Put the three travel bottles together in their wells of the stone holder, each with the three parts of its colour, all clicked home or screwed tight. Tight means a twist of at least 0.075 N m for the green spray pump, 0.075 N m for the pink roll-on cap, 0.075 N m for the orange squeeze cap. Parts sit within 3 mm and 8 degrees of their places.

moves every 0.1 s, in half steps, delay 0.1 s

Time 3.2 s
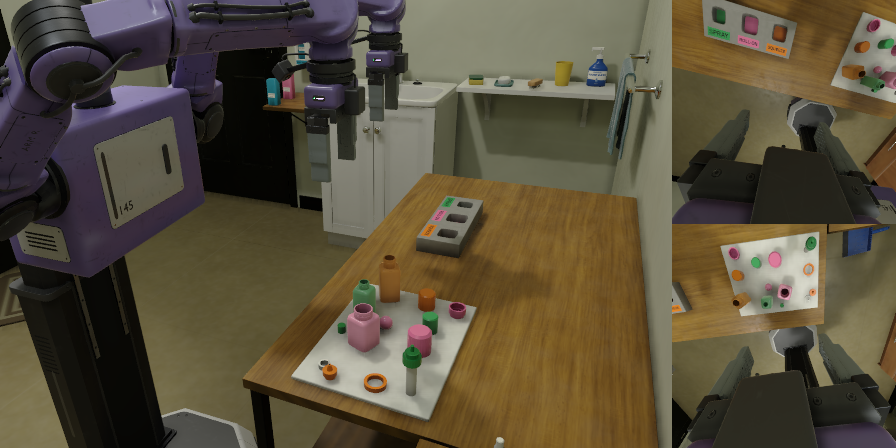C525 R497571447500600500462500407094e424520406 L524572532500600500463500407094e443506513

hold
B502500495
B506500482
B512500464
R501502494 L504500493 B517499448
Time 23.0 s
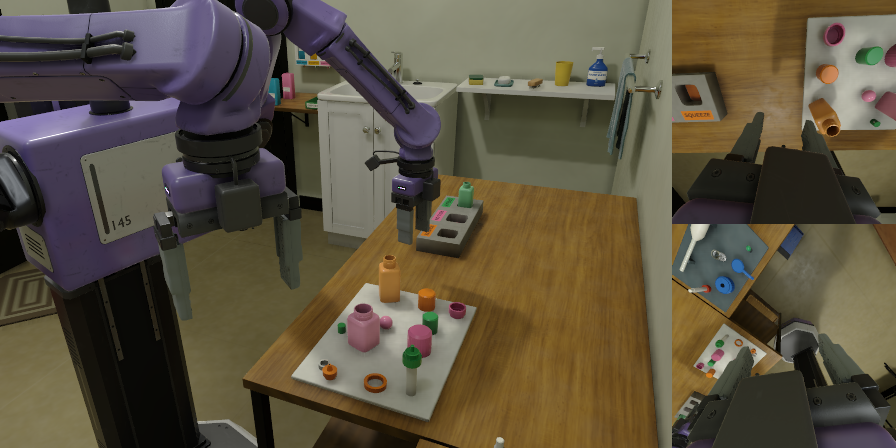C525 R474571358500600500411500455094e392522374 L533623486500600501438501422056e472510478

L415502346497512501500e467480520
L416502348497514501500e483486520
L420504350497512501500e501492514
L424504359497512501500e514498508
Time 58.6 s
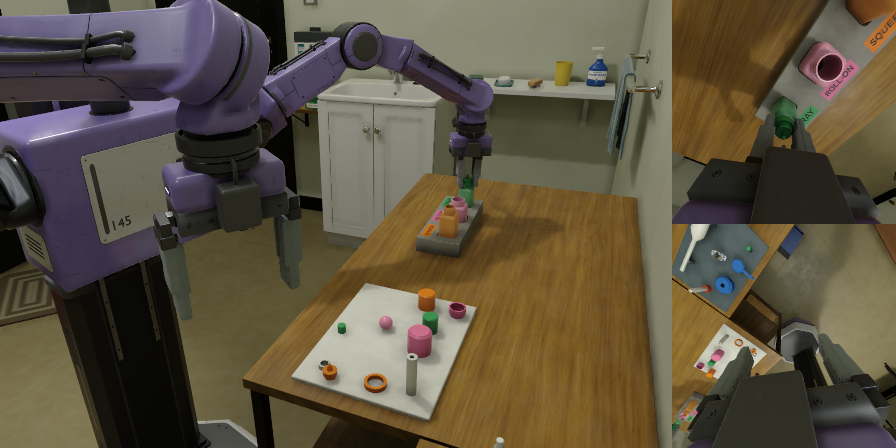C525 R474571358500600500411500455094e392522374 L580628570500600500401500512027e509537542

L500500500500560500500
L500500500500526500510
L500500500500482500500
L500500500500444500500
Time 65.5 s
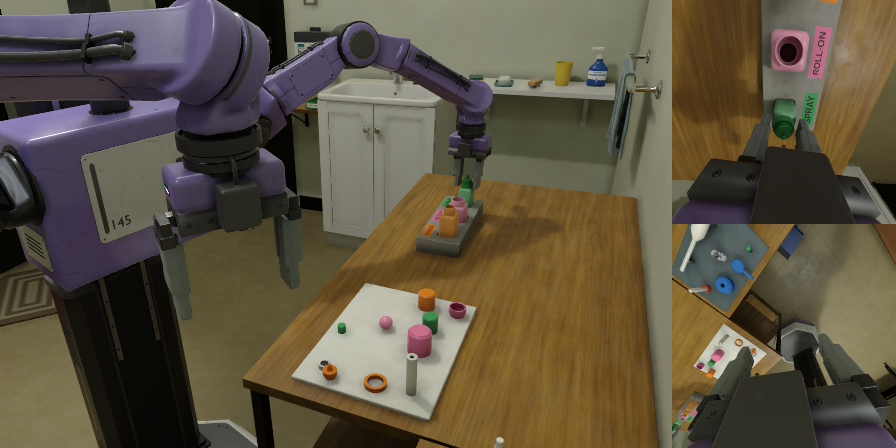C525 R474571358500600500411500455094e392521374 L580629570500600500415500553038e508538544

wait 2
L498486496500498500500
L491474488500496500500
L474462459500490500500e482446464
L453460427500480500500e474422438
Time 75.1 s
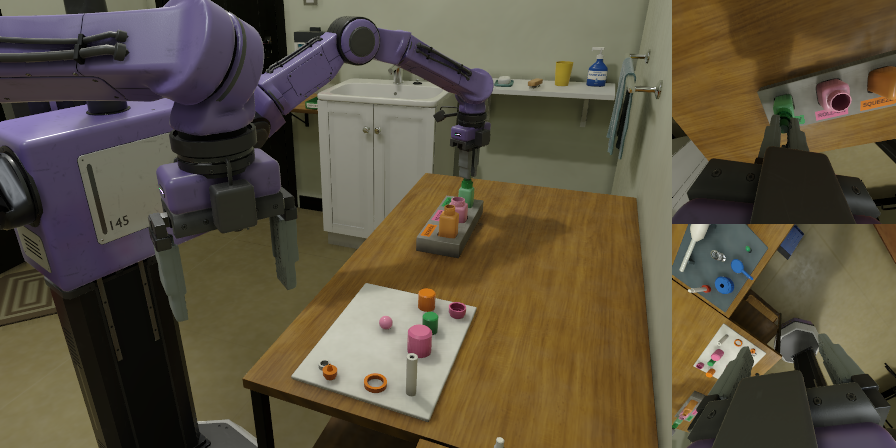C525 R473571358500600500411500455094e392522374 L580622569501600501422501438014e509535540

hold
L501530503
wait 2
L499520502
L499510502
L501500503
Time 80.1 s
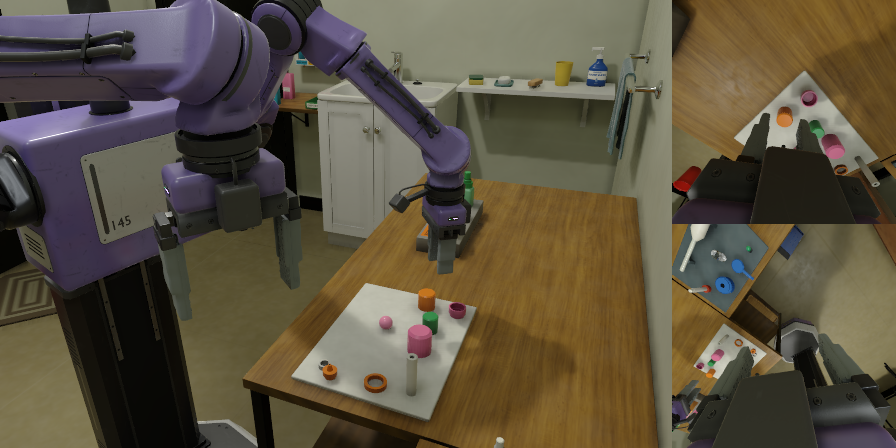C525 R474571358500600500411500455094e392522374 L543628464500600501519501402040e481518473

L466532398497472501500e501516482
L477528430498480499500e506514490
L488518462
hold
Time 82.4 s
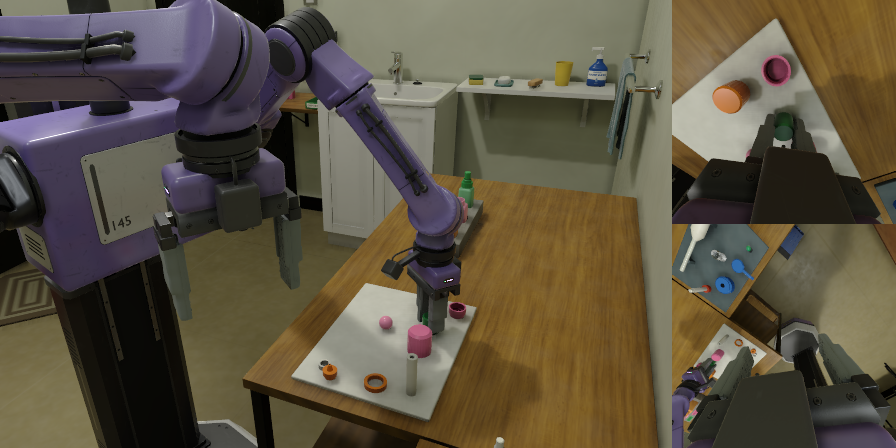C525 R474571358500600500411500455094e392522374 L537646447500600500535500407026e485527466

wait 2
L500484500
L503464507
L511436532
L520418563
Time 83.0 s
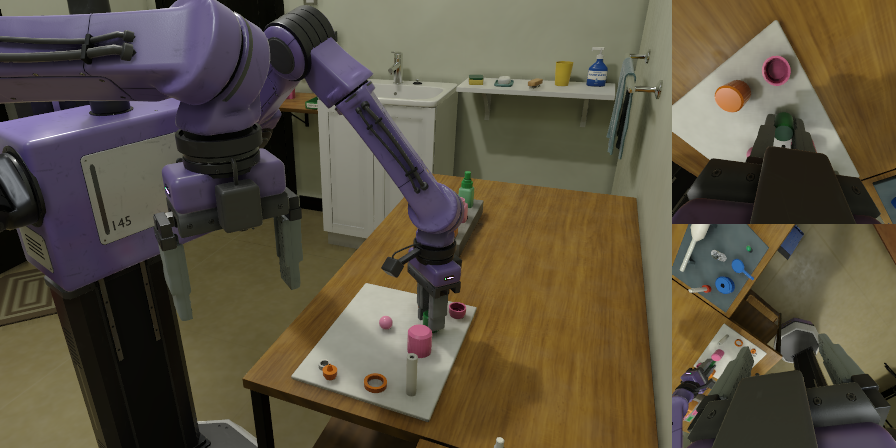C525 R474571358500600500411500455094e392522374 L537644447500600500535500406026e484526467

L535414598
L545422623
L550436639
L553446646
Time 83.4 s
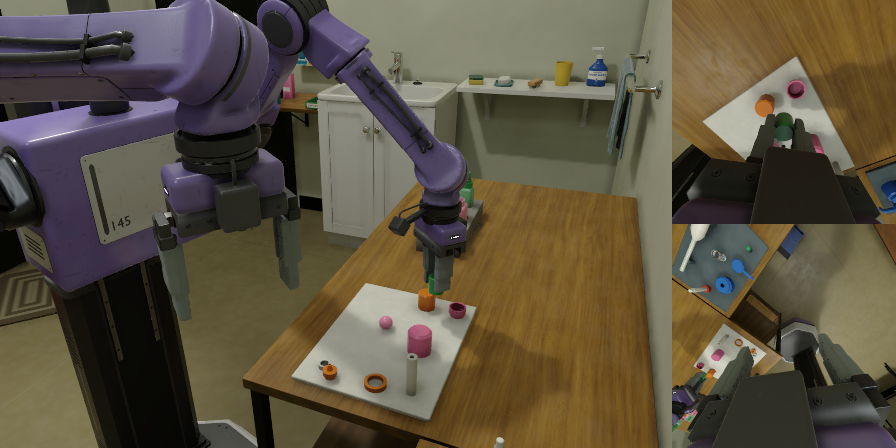C525 R474571358500600500411500455094e392522374 L542630460500600500536500407026e483517476

L552454650e524476573
L554458651e527484572
L555462654e530490571
L557468655e532496575
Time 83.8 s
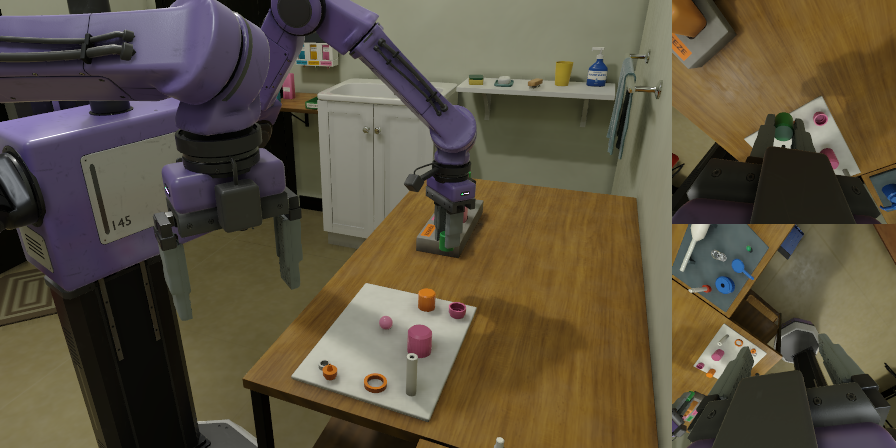C525 R474571358500600500411500455094e392522374 L551622484500600500535500406026e487512489

L557470655e535502577
L555474657e537508578
L555476657e537514578
L555478657e539522579
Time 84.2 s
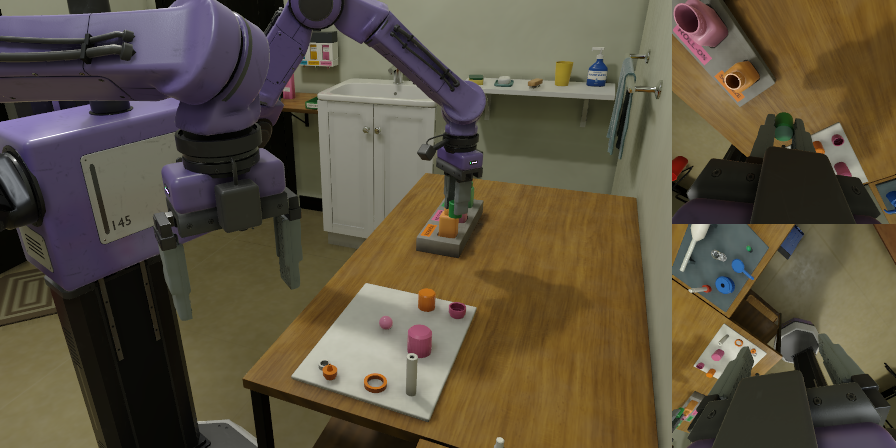C525 R474571358500600500411500455094e392522374 L561616513500600499535500406026e494513506

L557480658e541530580
L557480658
L557482658
L557484655
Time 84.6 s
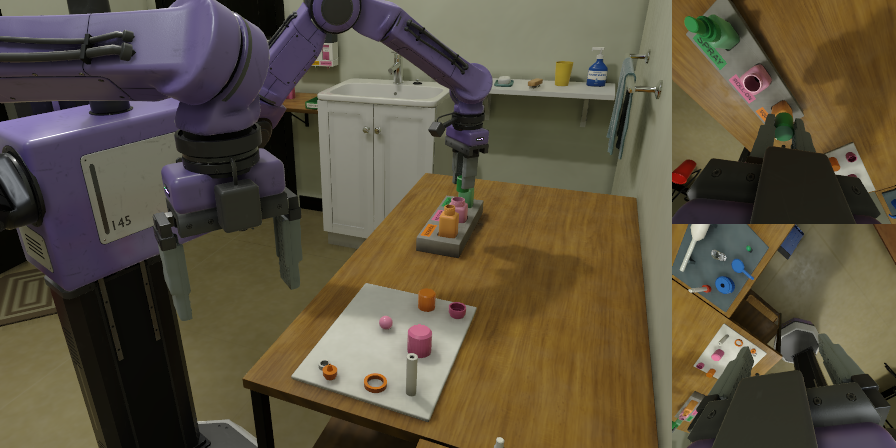C525 R474571358500600500411500455094e392522374 L569613535500600500535500406026e499516516

L554488651
L550492639
L540496612
L530498578
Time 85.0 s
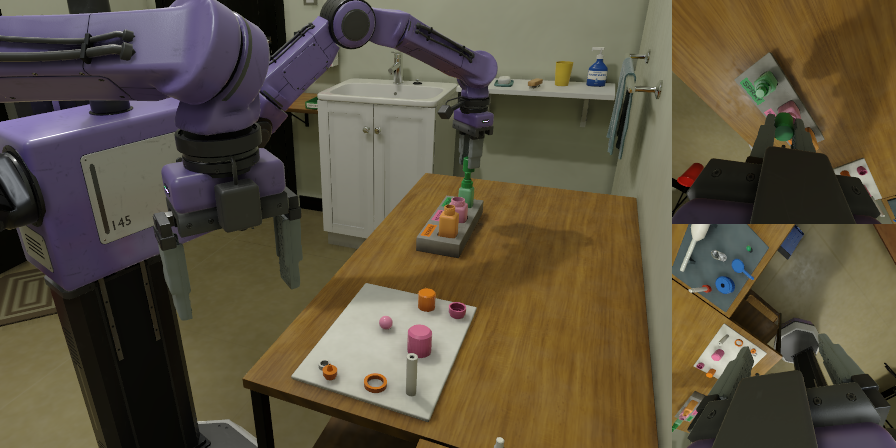C525 R474571359500600500411500455094e392522374 L578611560499600500535500406026e506526530

L517500543501502498500
hold
L502498504
hold
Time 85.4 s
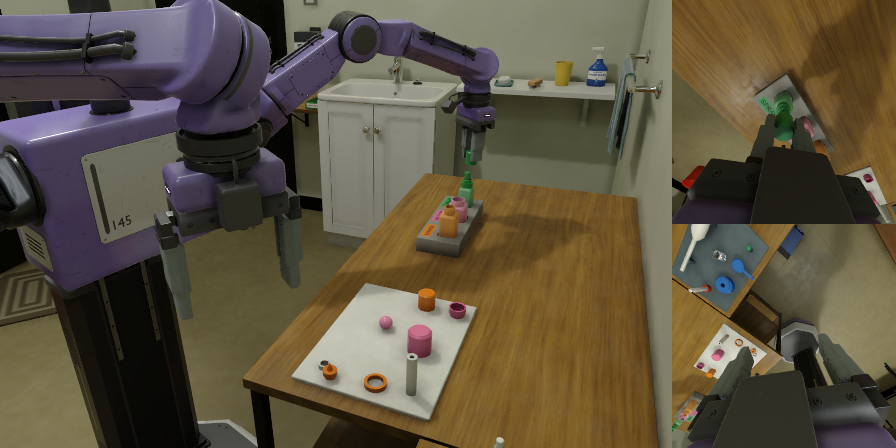C525 R474571359500600500411500455094e392522374 L581611571500600500535500406026e508533536

hold
hold
hold
L493510496
L488520493
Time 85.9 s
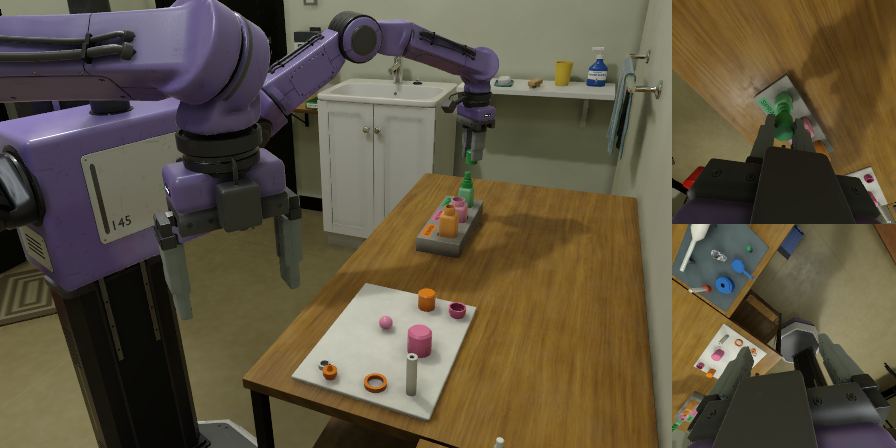C525 R474571359500600500411500455094e392522374 L582611571500600500535500406026e508533536

L487526495
L490528497
L496528500
L498532499
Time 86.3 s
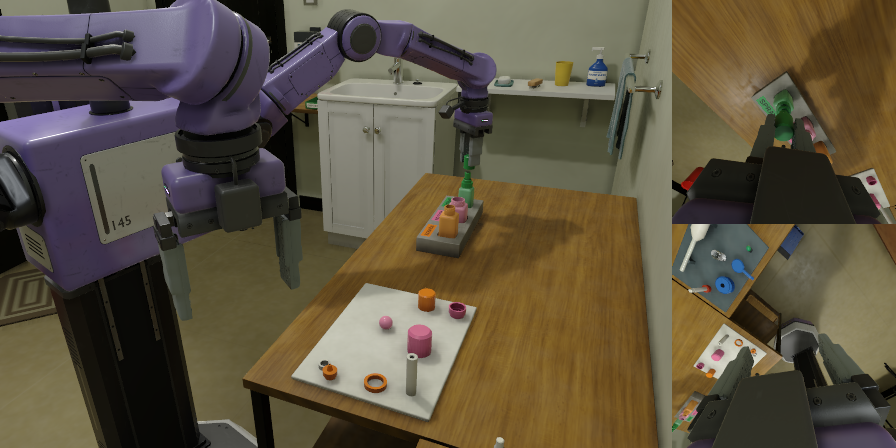C525 R474571358500600500411500455094e392522374 L580614570500600500535500406026e508532536

L500532500
L500532500
L500530500
L498528499
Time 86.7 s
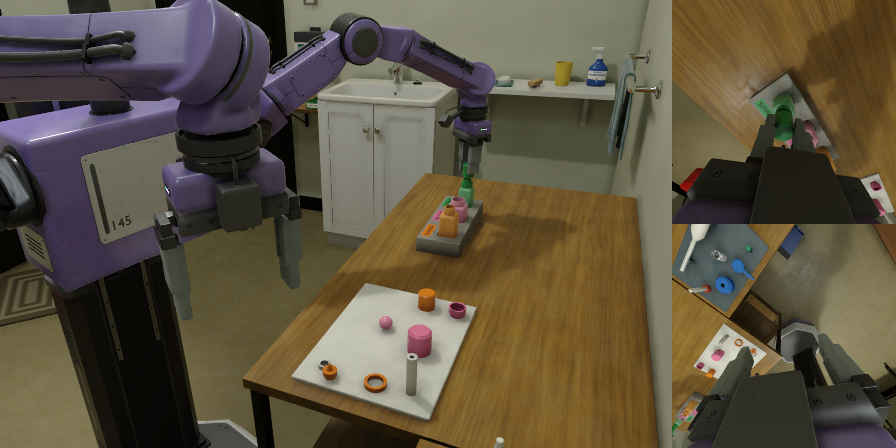C525 R474571359500600500411500455094e392522374 L580620570500600500535500406026e509534536

L500526500
L500526500
L500528500
L500534500
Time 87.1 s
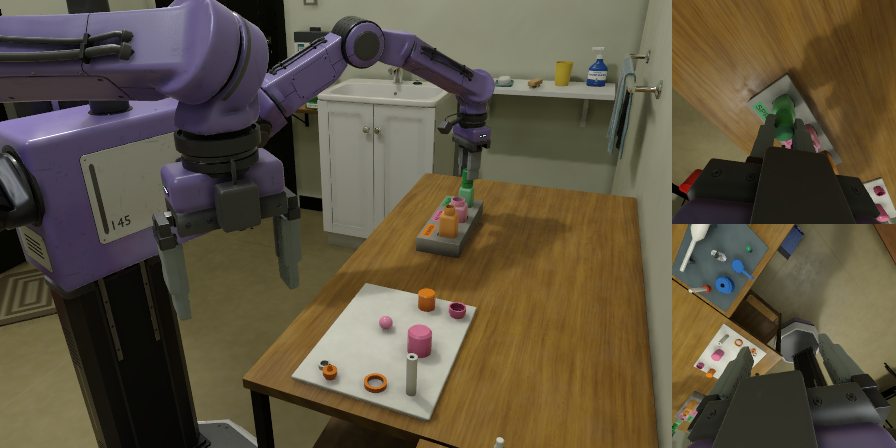C525 R474571358500600500411500455094e392522374 L580623570500600500535500406026e510535536

hold
hold
hold
L501522503
L501512503
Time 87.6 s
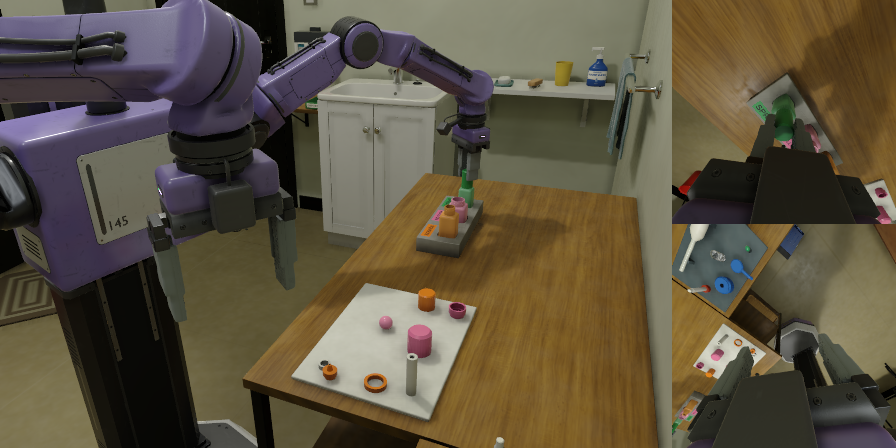C525 R473571358500600500411500455094e392522374 L580623569501600501534501406026e510536536

L501500503
L502492501
L502490501
hold
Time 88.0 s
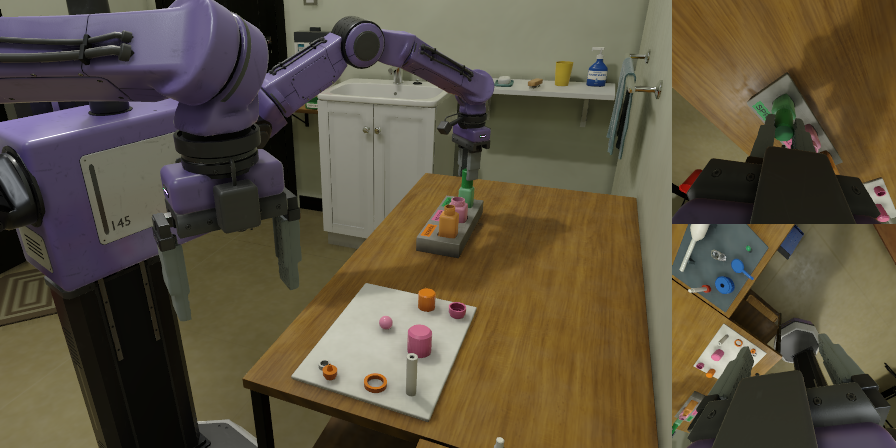C525 R474571359500600500411500455094e392522374 L580623570500600500535500406026e510535536

hold
hold
hold
hold
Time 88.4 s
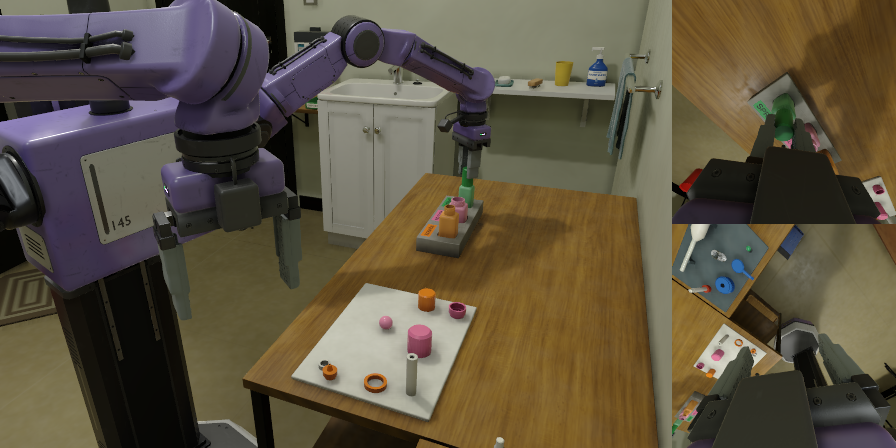C525 R474571358500600500411500455094e392522374 L580622570500600500535500406026e510535536

L500504500
L500508500
hold
L500506500
hold
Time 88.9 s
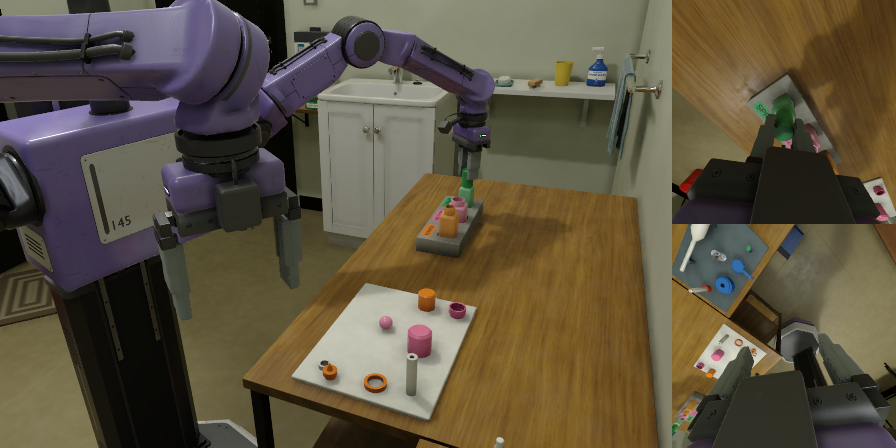C525 R474571358500600500411500455094e392522374 L580623570500600500535500406026e510535536

hold
hold
L500500500500500500512
hold
hold
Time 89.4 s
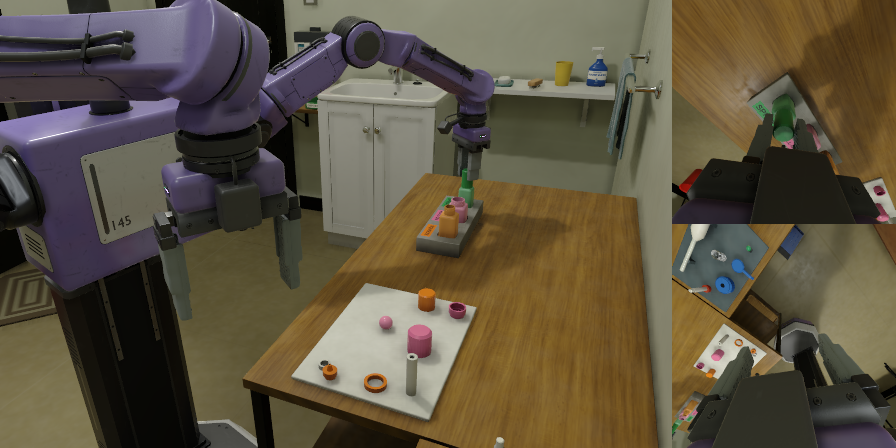C525 R474571358500600500411500455094e392522374 L580623570500600500535500406038e510535536

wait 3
L500484500
L501468498
L500454496
L497454489500500500505
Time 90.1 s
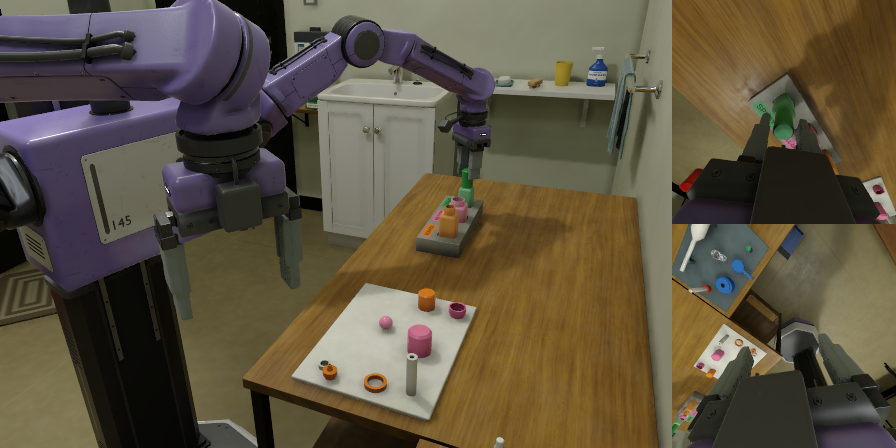C525 R474571359500600500411500455094e392522374 L580621570500600500535500406038e510534536

L489466463
L482480433
L471494392
L464498365500502500500
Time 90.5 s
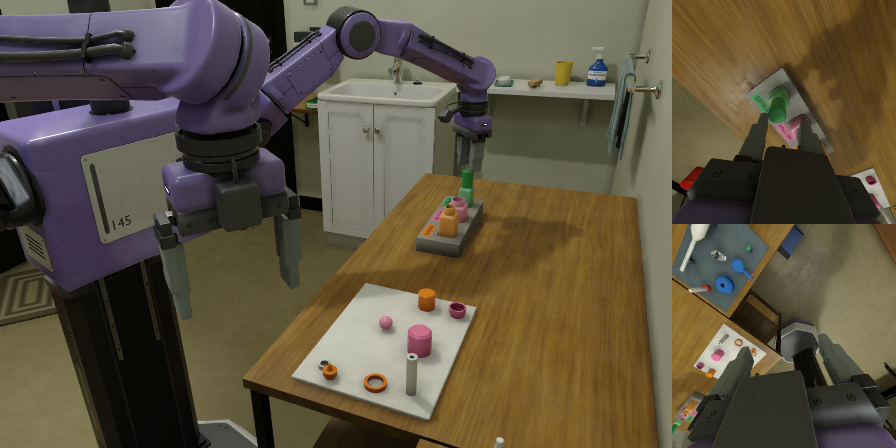C525 R474571359500600500411500455094e392522374 L578615563500600500535500406043e506527530

L460502345
L458504340500502500500
L457508339499502502500
L457512339499502502500
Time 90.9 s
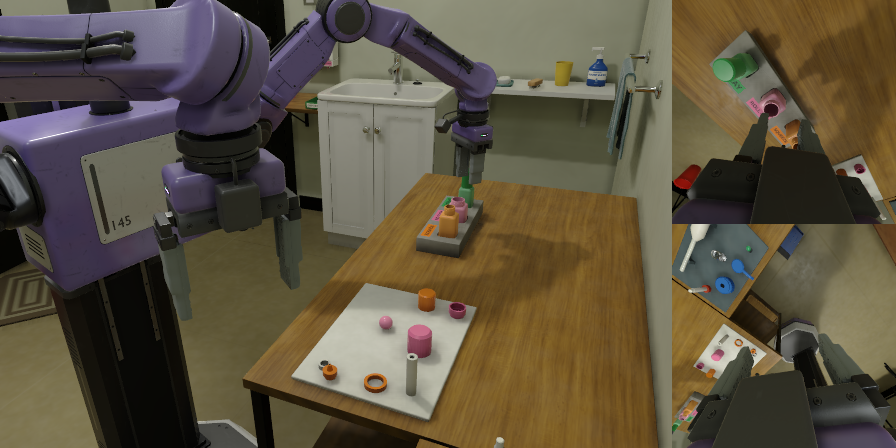C525 R474571358500600500411500455094e392522374 L573615541501600500534500406043e502520520

L457516339499502502500
L457518339
L457520339499504502500
L457522339
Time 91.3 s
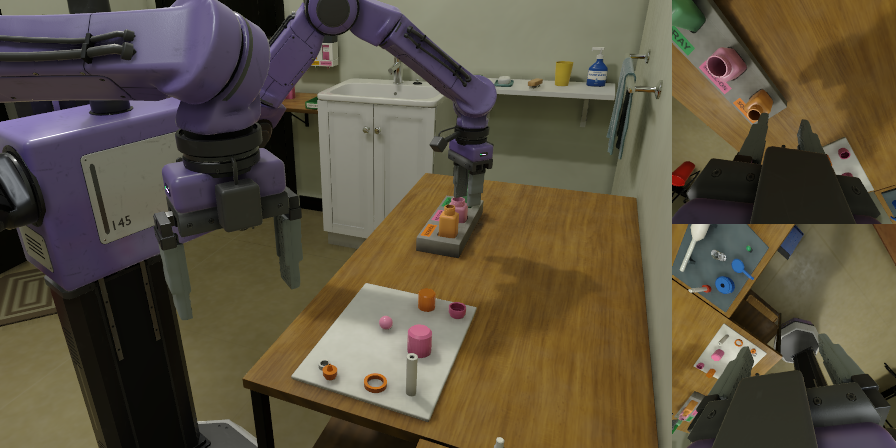C525 R474571359500600500411500455094e392522374 L566617515500600501533501406043e497515506

L458526340
L458530340
L459536343498502499500e479520415
L460544345
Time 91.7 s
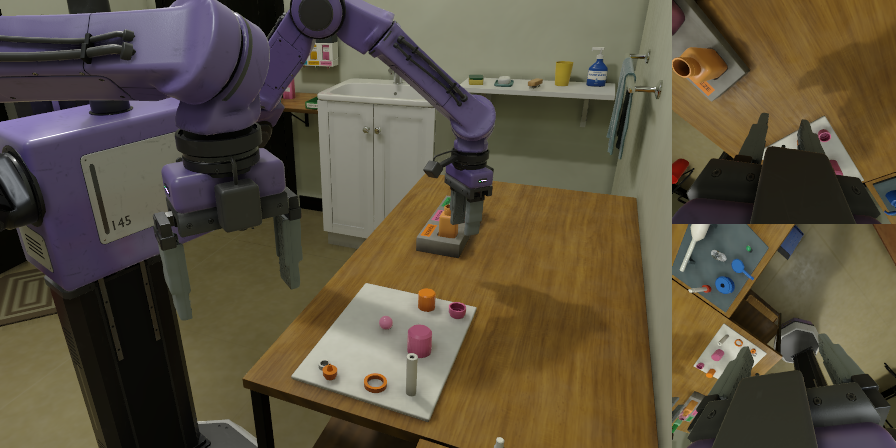C525 R474571358500600500411500455094e392522374 L559621489500600501532501405043e493515492

L461558358
L467568376499502502500
L476568411499502502500
L487558448
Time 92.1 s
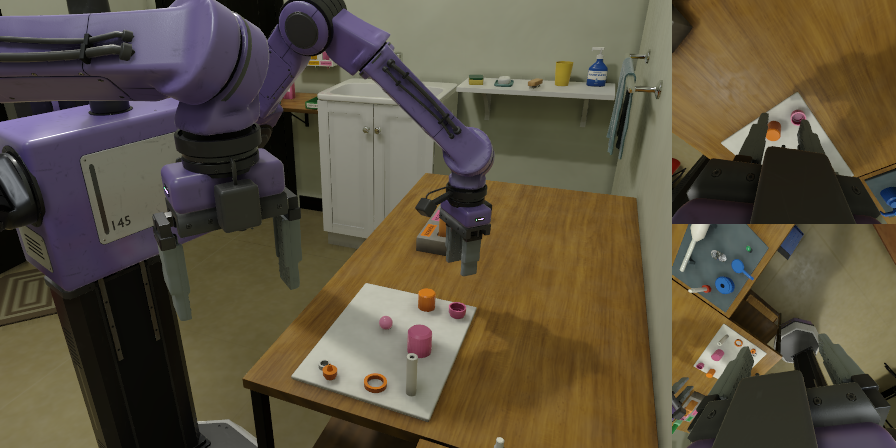C525 R474571358500600500411500455094e392522374 L553630465500600501531501405043e491521479

L494536478
hold
L499504497
hold
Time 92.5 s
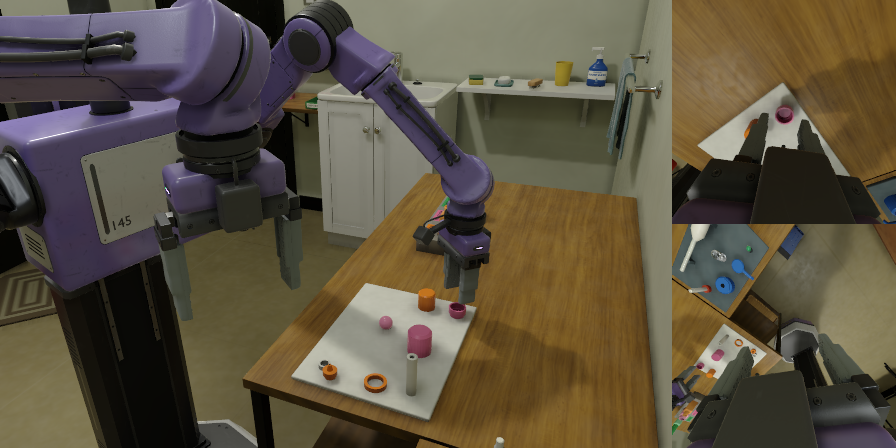C525 R474571358500600500411500455094e392522374 L551637458500600500530501405043e492525475

hold
hold
hold
L500512500
L498524499
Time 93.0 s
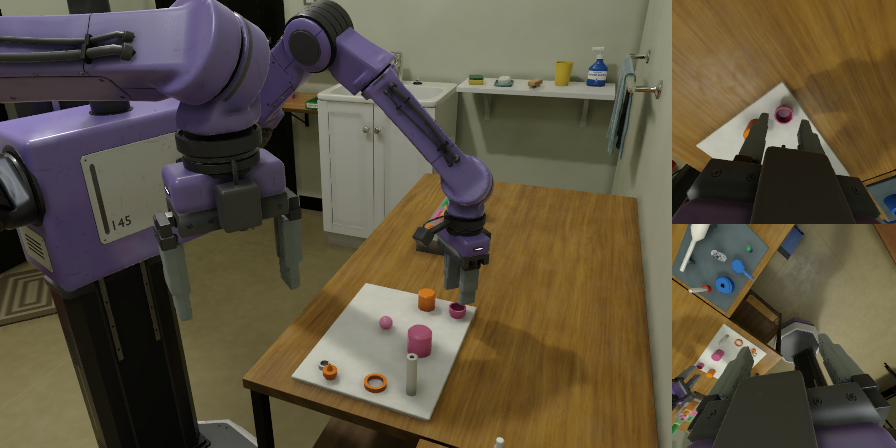C525 R474571358500600500411500455094e392522374 L551638458500600500530500405043e492525475

L498536499
L501538498
L500534500
L500528500
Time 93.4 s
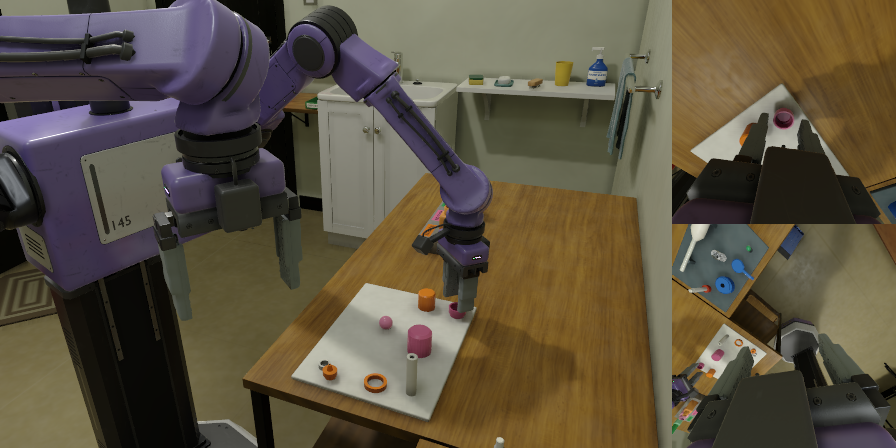C525 R474571358500600500411500455094e392522374 L551642458499600500530500405043e494528474

hold
hold
L500502500
hold
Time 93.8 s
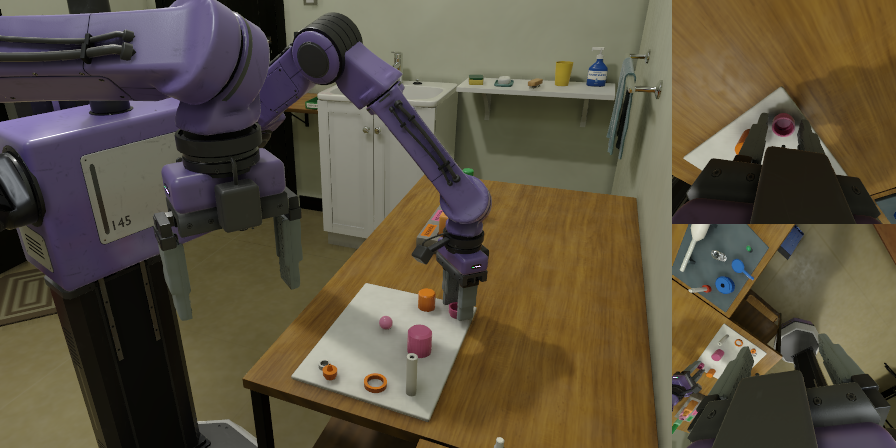C525 R474571358500600500411500455094e392522374 L551646458500600500530500405043e496530473

L500500500500500500460
L500500500500500500460
L500500500500500500460
L500500500500500500490
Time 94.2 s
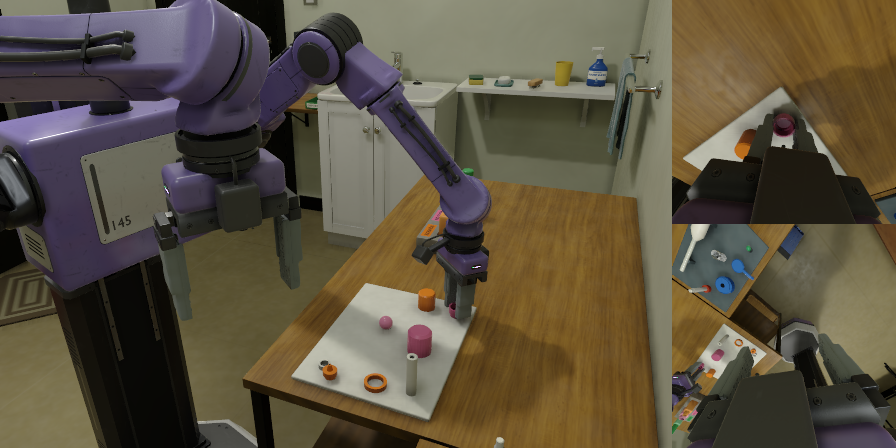C525 R474571358500600500411500455094e392522374 L551646457500600500530500405030e496530473

L500500500500500500490
L500500500500500500490
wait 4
L500484500
L500466504
L504434521
L508412545
L519402577
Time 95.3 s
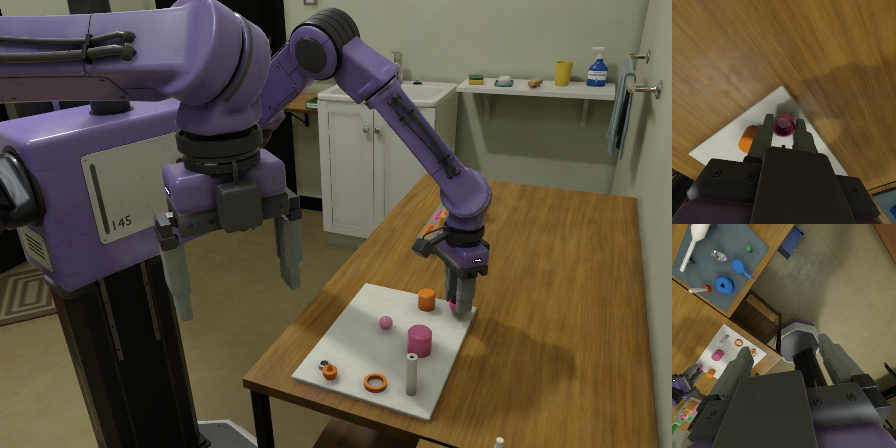C525 R474571358500600500411500455094e392522374 L551642458500600500530500405030e494527474

L525408606500502500500
L531424628
L532438641e504464572
L536452647e511476572
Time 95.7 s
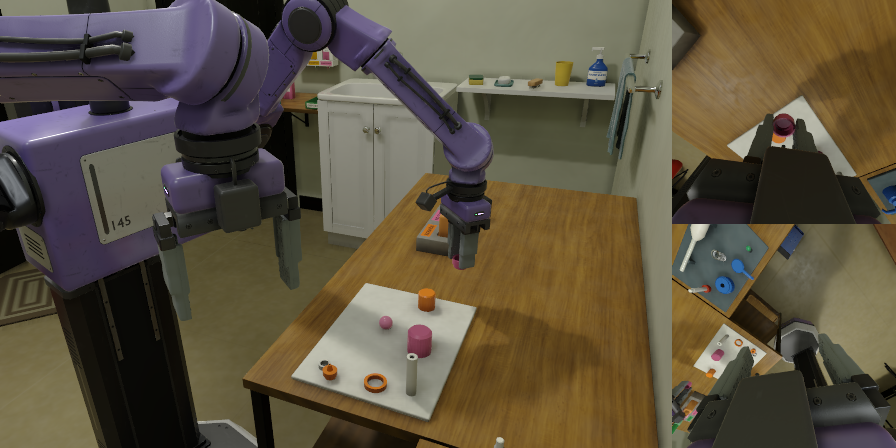C525 R474571358500600500411500455094e392522374 L556625476500600500529500404030e492516488

L535462652502502501500e515484572
L534472653
L536478654
L538484655500502500500
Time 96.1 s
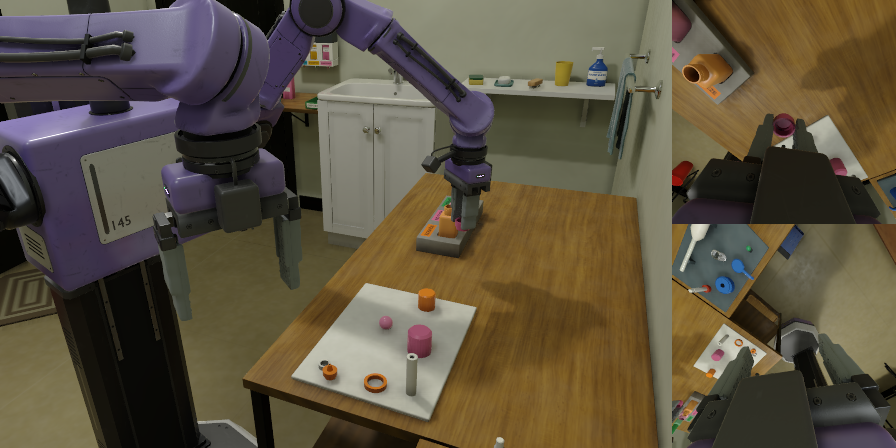C525 R474571358500600500411500455094e392522374 L561619498500600500528500404030e494514497

L538490655
L538496655501502498500
L536500654503502499500
L534508646
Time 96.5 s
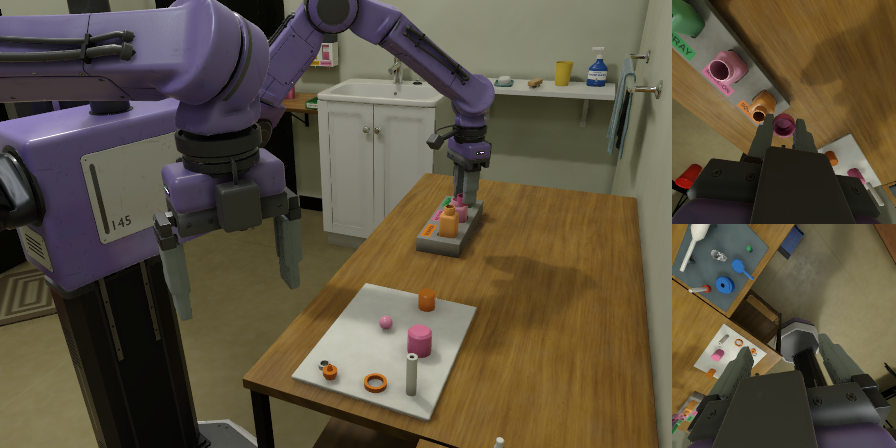C525 R474571358500600500411500455094e392522374 L567617523499600499527499404030e498515511

L531514635
L525520603501502498500
L516522570
L509516536
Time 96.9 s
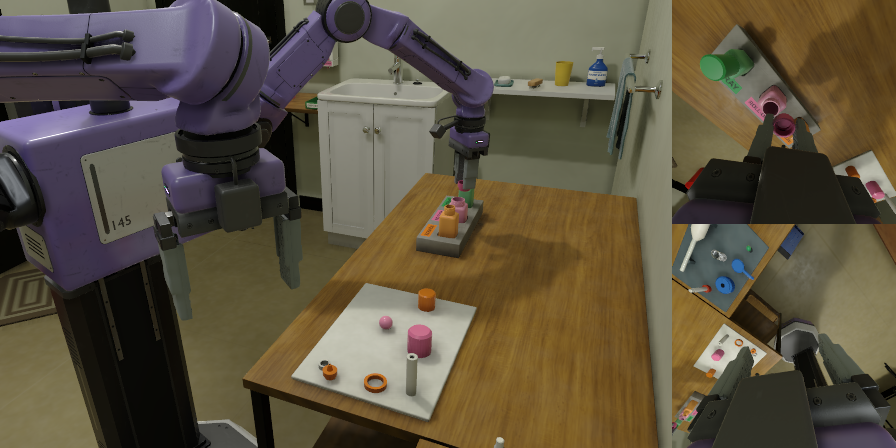C525 R474571359500600500411500455094e392522374 L572619547499600500526500404030e504522525

hold
hold
hold
hold
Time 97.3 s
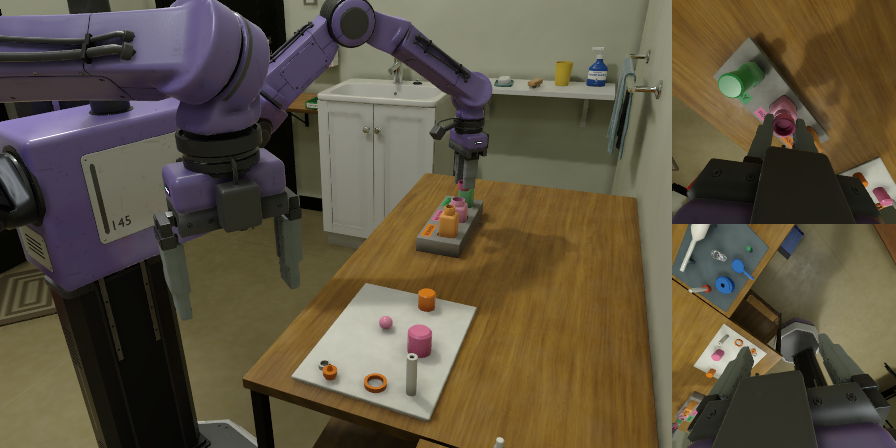C525 R474571358500600500411500455094e392522374 L573621550500600500526500403030e505523526

hold
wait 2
L489508496
L481518493
L478526494
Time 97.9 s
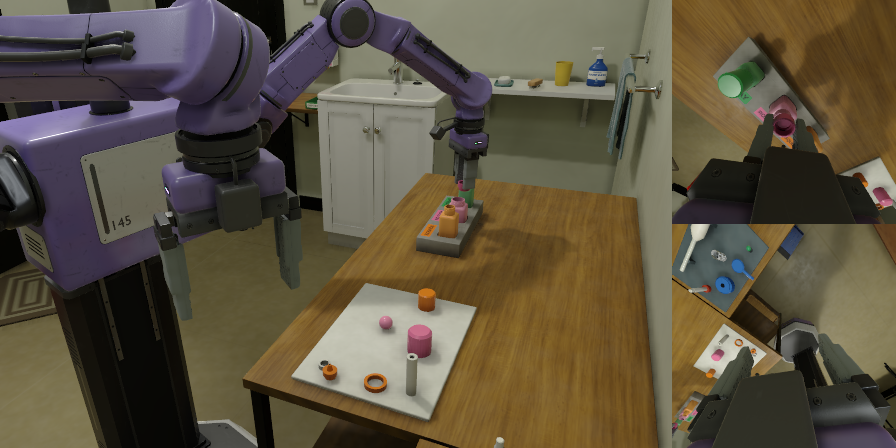C525 R474571358500600500411500455094e392522374 L573621550500600500526500403030e505523526

L484528495
L489528498
L494530499
L498530499
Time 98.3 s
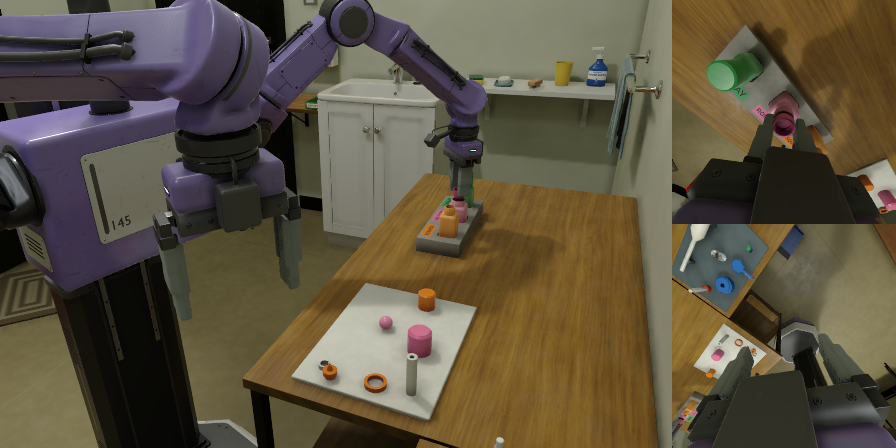C525 R474571358500600500411500455094e392522374 L570626549500600500526500403030e505524526

L500528500
L500526500
L500532500
hold
